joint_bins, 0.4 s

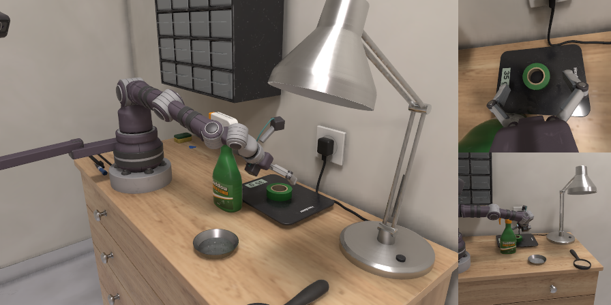R joints 2 86 32 33 -35 66 -67, 336 196 796, -14 70 -70, 98 19 0, 92. Camera 897 -348 1142, -76 55 -34, 60 80 -2

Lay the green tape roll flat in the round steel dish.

118 149 133 109 141 128 113 213
